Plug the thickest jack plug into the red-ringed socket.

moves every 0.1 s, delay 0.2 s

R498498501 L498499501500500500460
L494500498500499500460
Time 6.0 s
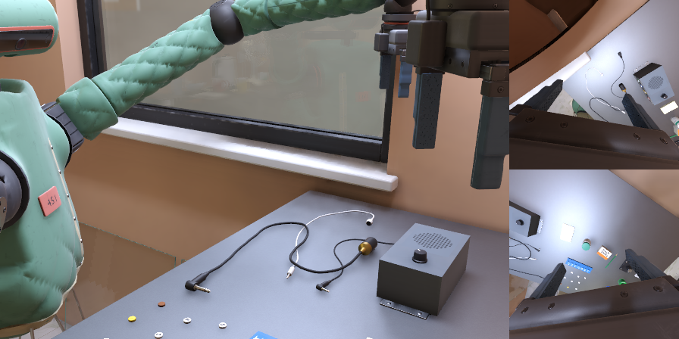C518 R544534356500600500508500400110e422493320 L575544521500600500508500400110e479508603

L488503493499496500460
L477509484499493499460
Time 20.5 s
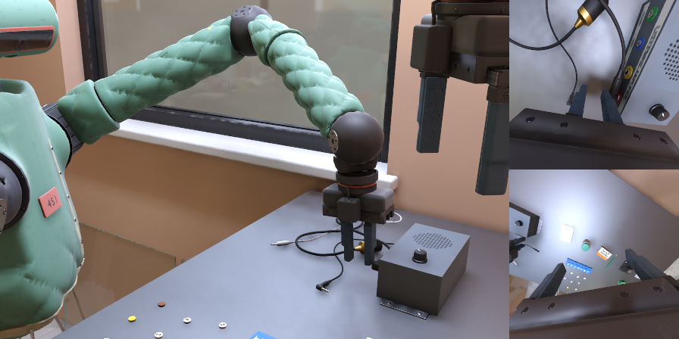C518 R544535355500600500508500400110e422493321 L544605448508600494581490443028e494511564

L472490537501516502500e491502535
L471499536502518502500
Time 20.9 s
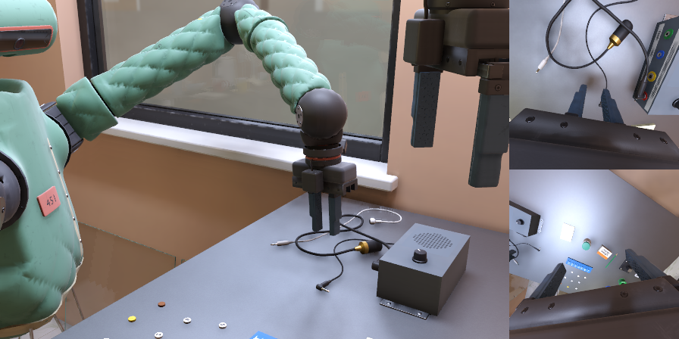C518 R543534356500600500508500400110e422493321 L531598463507600494570491430028e487506581

L474507528502518502500e496511525
L479506522502518502500e498510517
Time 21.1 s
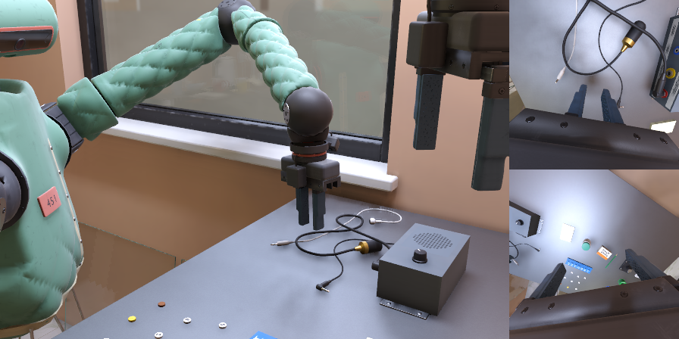C518 R544534356500600500508500400110e422493321 L525600471505600495560493421028e485508589

R498498501 L485504516502516502500
L491502509501511501500
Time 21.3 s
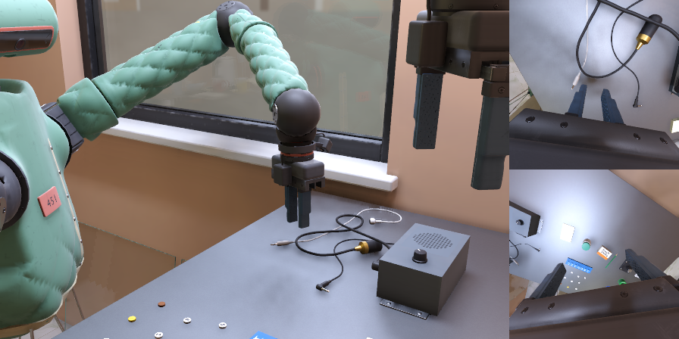C518 R544534356500600500508500400110e422493320 L520601477503600496549495413028e483509595

L495500505500506501500
hold
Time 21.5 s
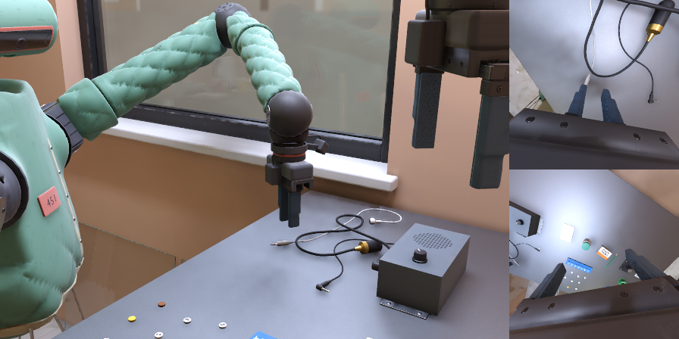C518 R543534356500600500508500400110e422493320 L517603480501600497538496407028e482511599

hold
hold
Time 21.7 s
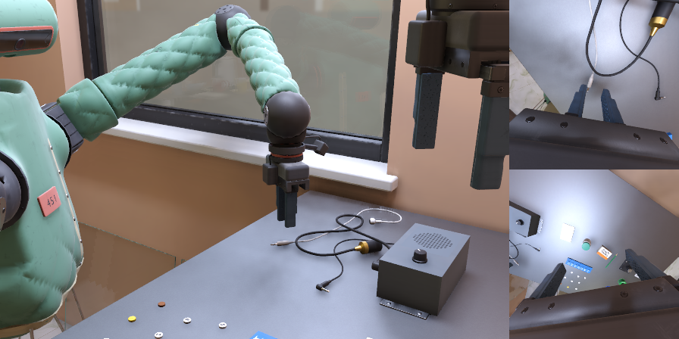C518 R543534356500600500508500400110e422493320 L516603481501600497533497406028e482512600

hold
hold
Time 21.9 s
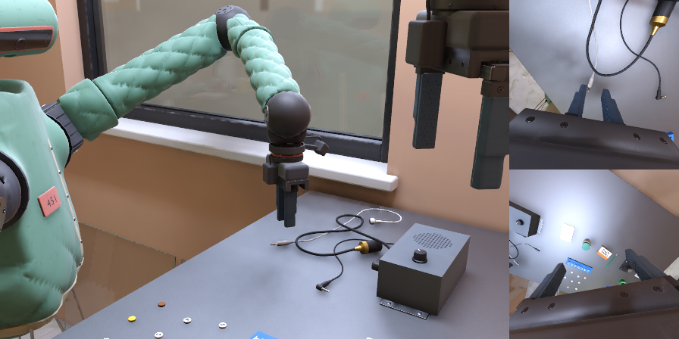C518 R543534356500600500508500400110e422493320 L516603482500600497533497406028e482512600

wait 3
L497503501501501499500
L497507501
L496512502501501500500
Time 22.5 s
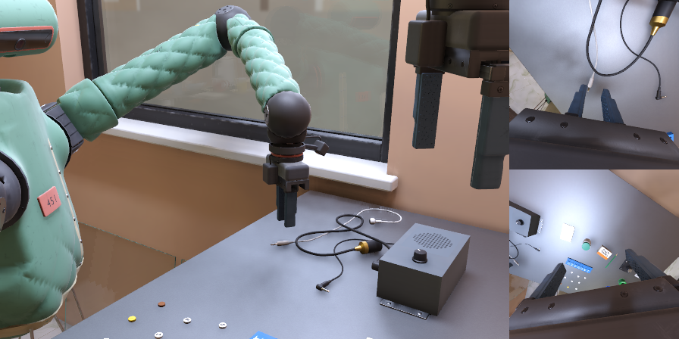C518 R543534356500600500508500400110e422493321 L516603482500600497533497406028e482512600

L496515503501502500500
L497517503501502500500
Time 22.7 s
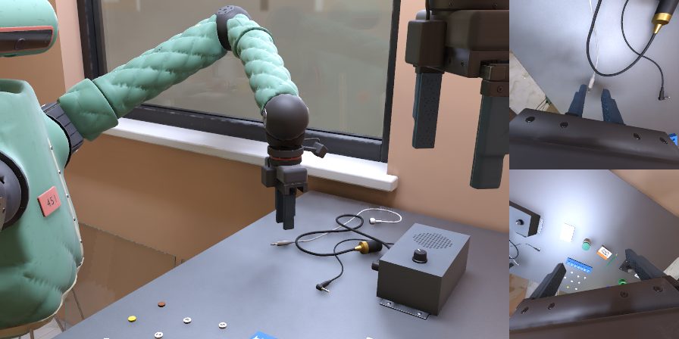C518 R543534356500600500508500400110e422493320 L515605482501600498532498405028e483512600

L498516502502501500500e509508491
L498513501501501500500e508507490
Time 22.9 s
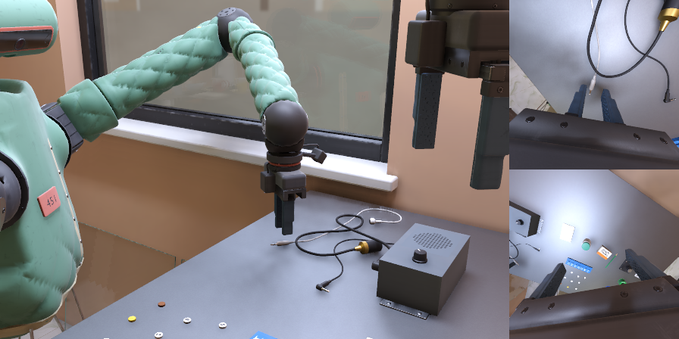C518 R543534356500600500508500400110e422493320 L515608482501600498531498405028e484514600

L498509501
L498505502500500500500
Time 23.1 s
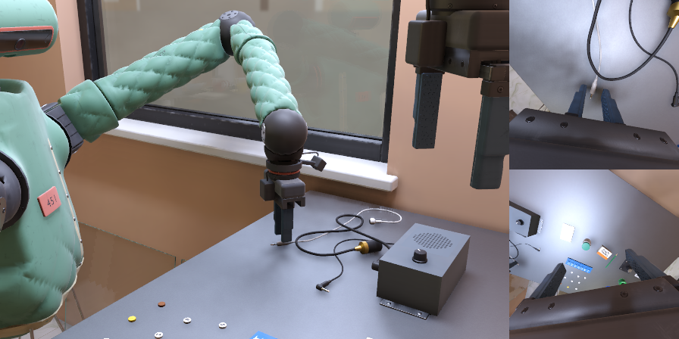C518 R543534356500600500508500400110e422493320 L514612482500600500530500405028e485515598

L499502501
hold
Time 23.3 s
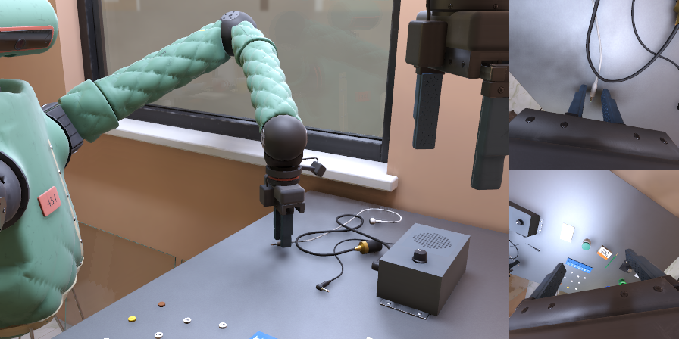C518 R543534356500600500508500400110e422493320 L514615482500600500529500404028e486516598

hold
L499499501500500500472
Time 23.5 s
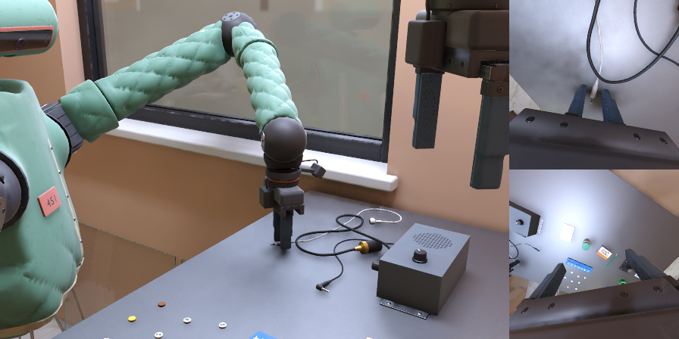C518 R543534356500600500508500400110e422493320 L514615482500600500529500404028e486516598

hold
hold
hold
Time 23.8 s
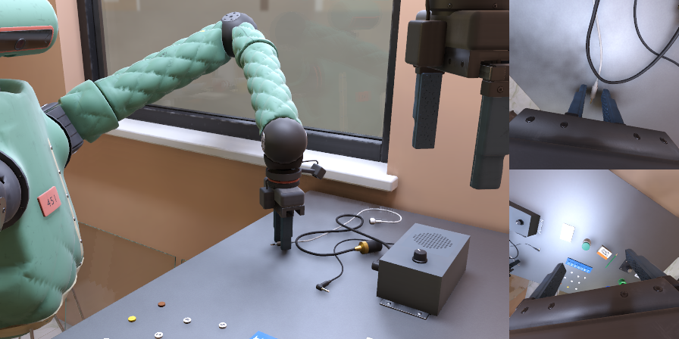C518 R543534356500600500508500400110e422493320 L514615482500600500529500404028e486516598

hold
hold
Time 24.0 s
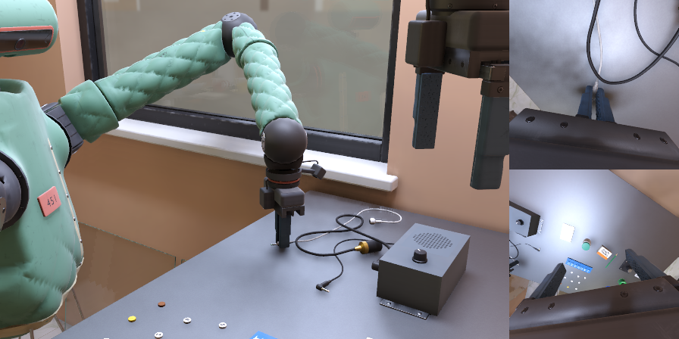C518 R543534356500600500508500400110e422493320 L514616482500600500529500404008e486516598

hold
L498497499500496500500
L496496497500492500500
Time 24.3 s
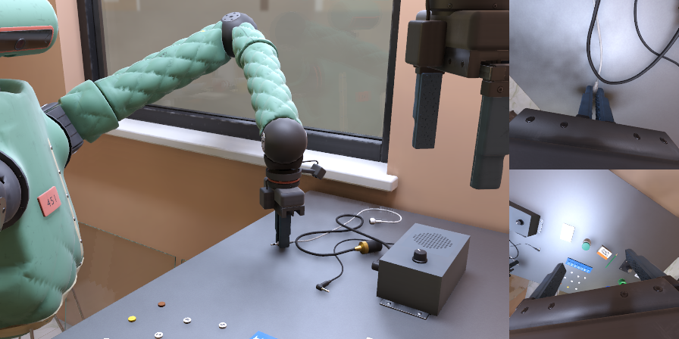C518 R543534356500600500508500400110e422493320 L514616482500600500529500404007e486516598

L495495492500487500500
L496495487500483500500
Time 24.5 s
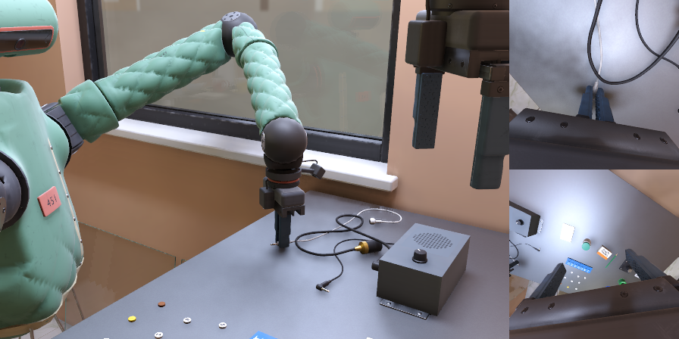C518 R543534356500600500508500400110e422493320 L514615482500600500533500406007e486516597

L499496482500482500500e507493476
L502496480500482499500
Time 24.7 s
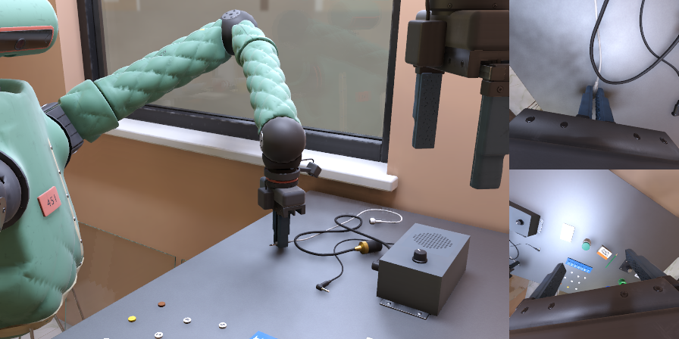C518 R543534356500600500508500400110e422493320 L513614480500600500543500410007e486515596

L504497479500481499500
L505498480499481500500
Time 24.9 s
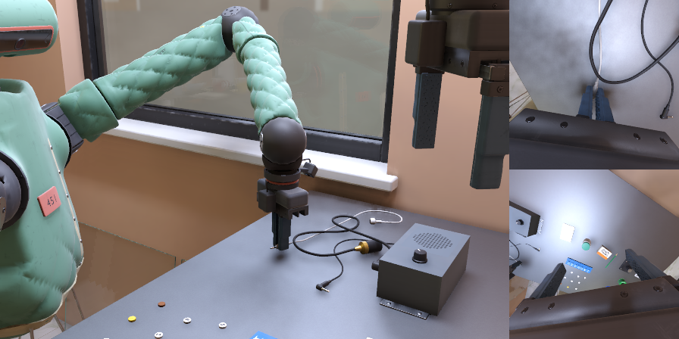C518 R543534356500600500508500400110e422493320 L513614475500600501555501416007e487512591

L506499480499481500500
L505499480500482500500e507497472
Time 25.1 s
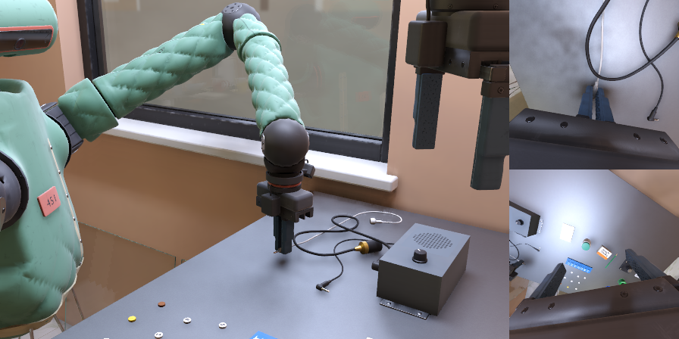C518 R543534356500600500508500400110e422493320 L514614471500600501567501425007e488510586

L503499479500482499500
L500500479500482499500
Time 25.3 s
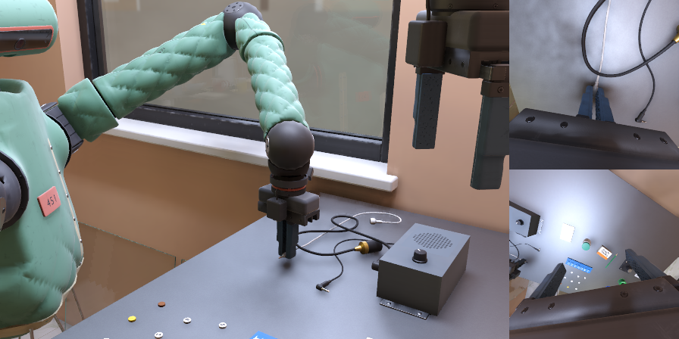C518 R544534356500600500508500400110e422493321 L516614466500600500577501436007e489510581

L498501481499482500500
L497501484499484500500
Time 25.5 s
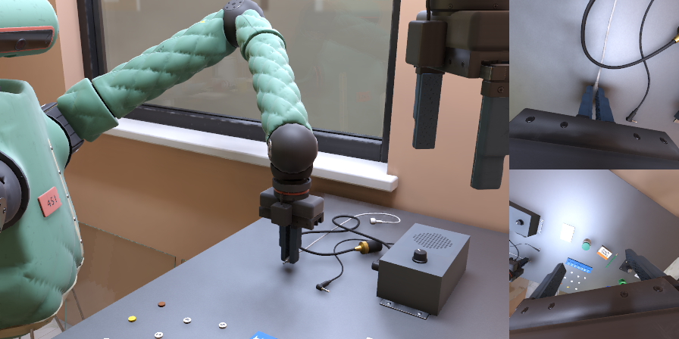C518 R543534356500600500508500400110e422493321 L517614461500600501585500447007e489508575

L497501488500488500500
L497501492500493500500
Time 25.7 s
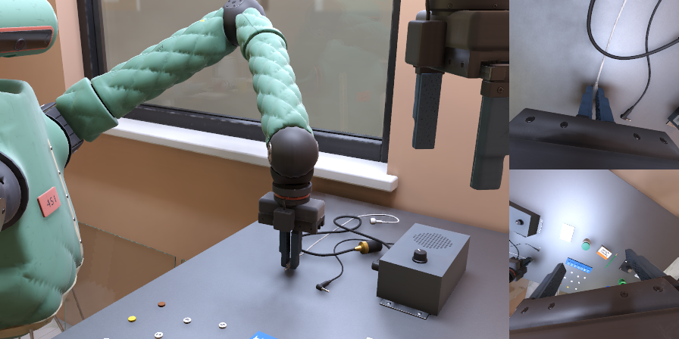C518 R543534356500600500508500400110e422493321 L516615457500600500591500458007e490507571

L497500495
L498499498
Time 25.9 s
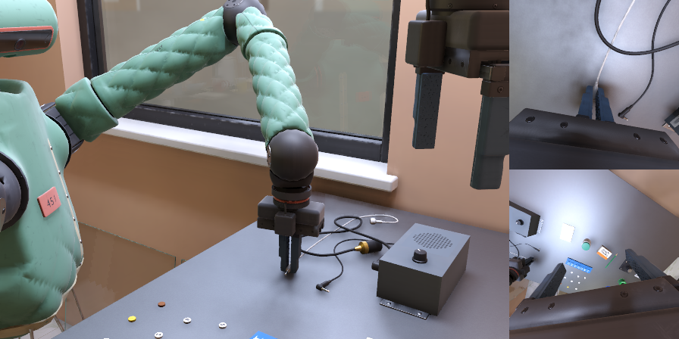C518 R543534356500600500508500400110e422493321 L516615455500600501594500466007e490506567

hold
hold
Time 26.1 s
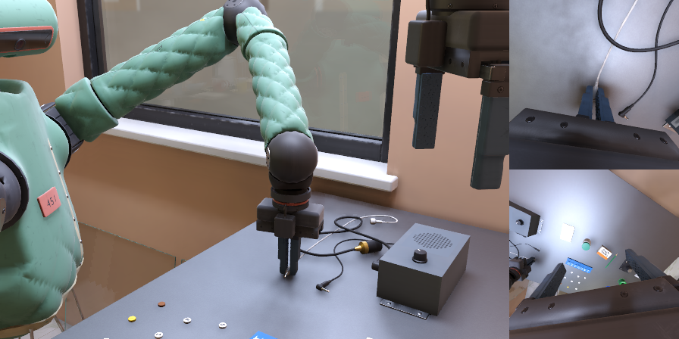C518 R543534356500600500508500400110e422493321 L515615454500600500594500467007e491506566

L499499501500500500517
hold
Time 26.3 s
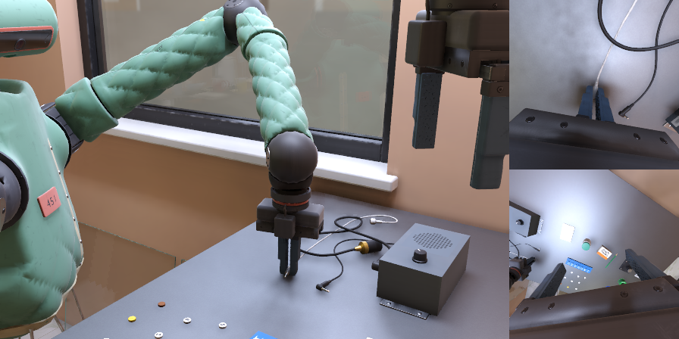C518 R543534356500600500508500400110e422493321 L515615454500600500594500467007e491506566

hold
hold
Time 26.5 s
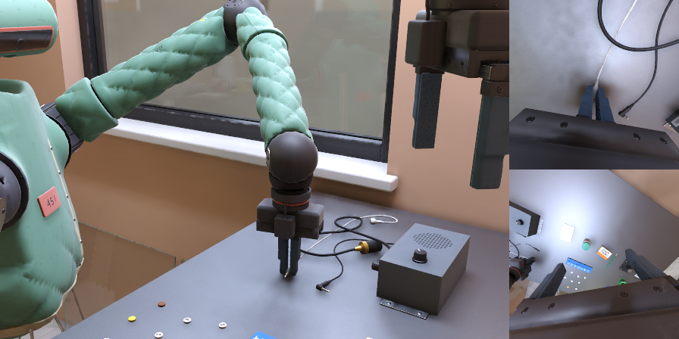C518 R543534356500600500508500400110e422493321 L515615454500600500594500467018e491506566

L499495501
L499491501
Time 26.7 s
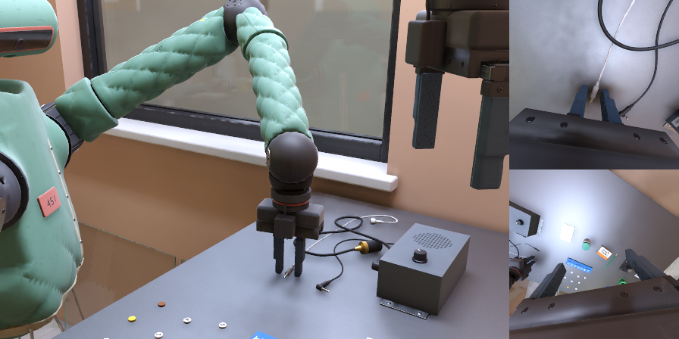C518 R543534356500600500508500400110e422493321 L516615454500600501594500467024e491506566

L499483501500502499518e498496498
L500474501500506499500e497494501
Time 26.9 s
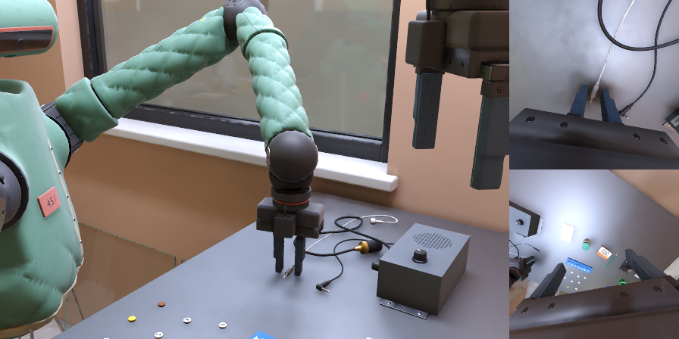C518 R543534356500600500508500400110e422493321 L516614454500600500594500467024e491506566

L505469504500510500500e498499506
L512471509500514500500e501506511
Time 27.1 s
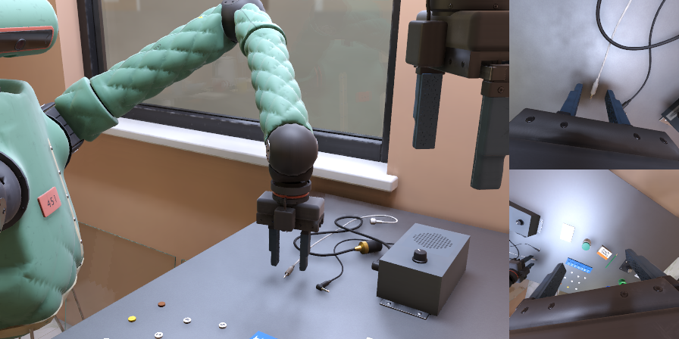C518 R544534356500600500508500400110e422493321 L516611454500600501593500464042e490504566

L520480513500517500500e505513512
L527488516500519500500e508518512
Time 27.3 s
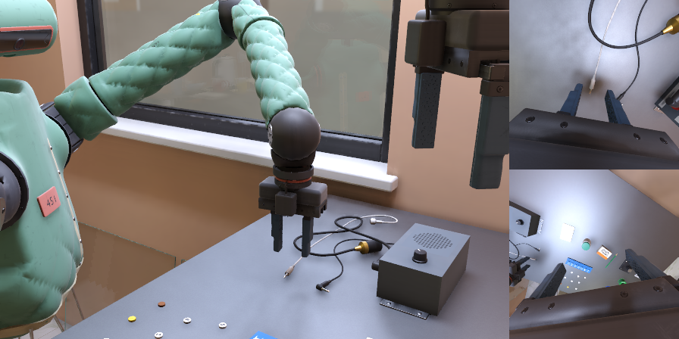C518 R543534356500600500508500400110e422493321 L517604454500600501590500456042e488502568

L529496517500518500500e509520510
L530497517500518500500e509521509
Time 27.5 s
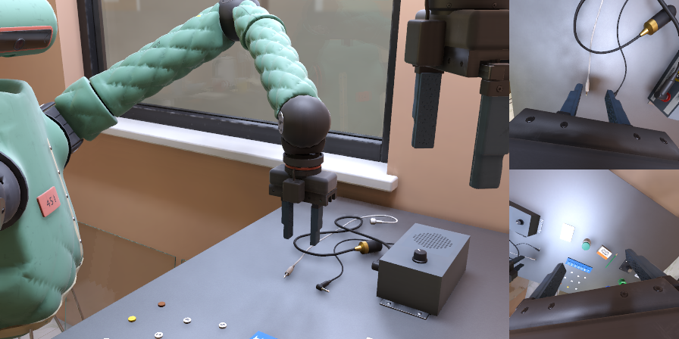C518 R543534356500600500508500400110e422493321 L523600457500600500583500444042e488504572

L530497518500519500500e509521508
L530497518500518500500e509520507
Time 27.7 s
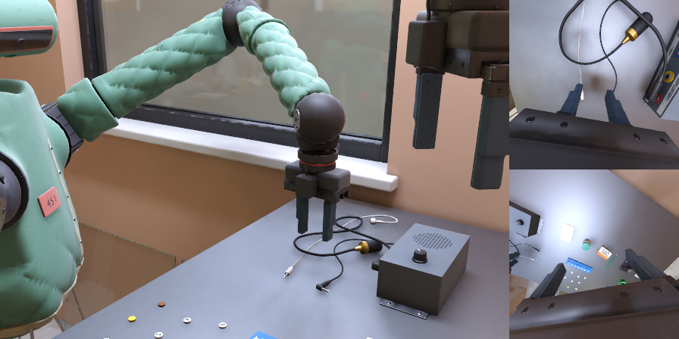C518 R544534356500600500508500400110e422493321 L529600461500600500575500434042e489507575

L529498518500518500500e509520506
L529499517500518499500e509521504
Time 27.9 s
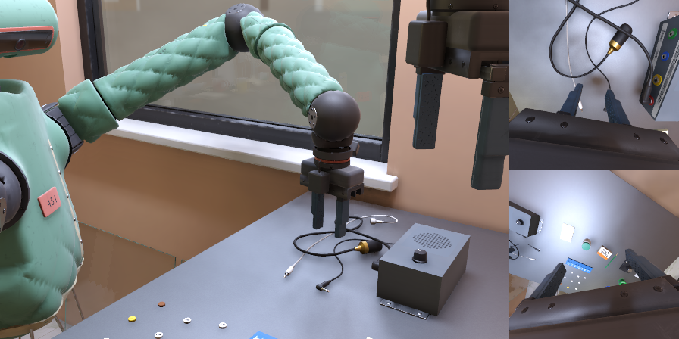C518 R543534356500600500508500400110e422493321 L536600465500600500564500424042e490511578

L528505517500518499500e509523503
L524513515500517500500e510524501
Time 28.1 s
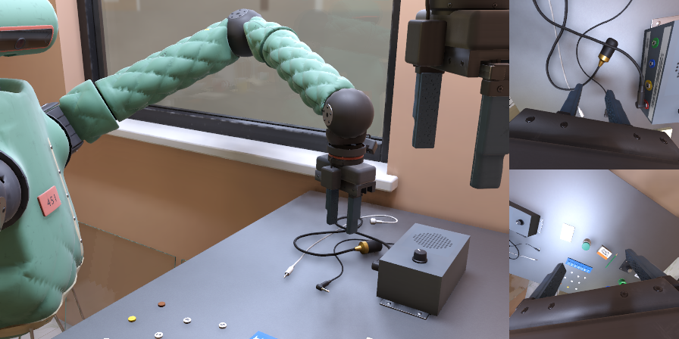C518 R543534356500600500508500400110e422493320 L543599468500600500553500415042e492514581

L516521510500513500500e511524498
L507525505500508499500e510521496
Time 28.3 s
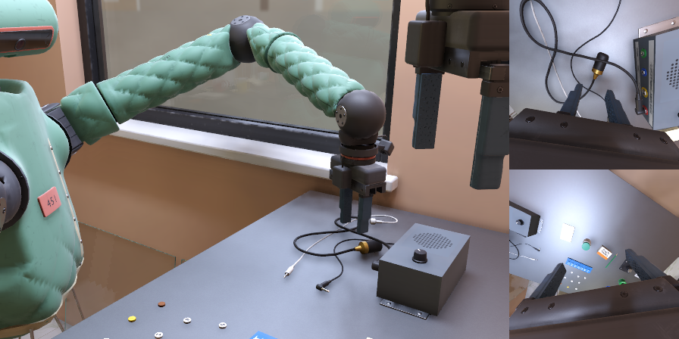C518 R543534356500600500508500400110e422493320 L549601472500600500542500409042e493518582

L501523502500504499500e509518495
L499516501500502500500e507513494
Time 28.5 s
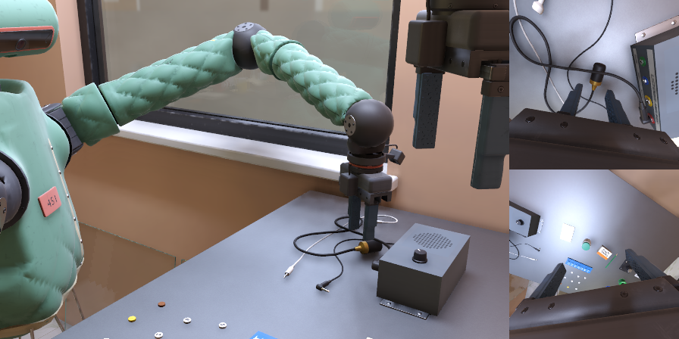C518 R544534356500600500508500400110e422493320 L552607473500600500534500406042e494522583

L499510501
L499506501
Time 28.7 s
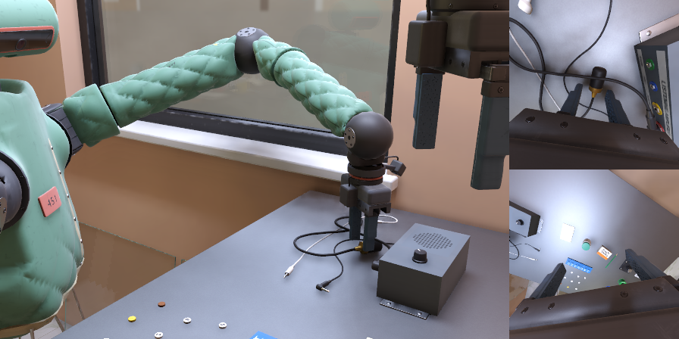C518 R544534356500600500508500400110e422493320 L552612473500600500531500405042e495525583

hold
L499499501
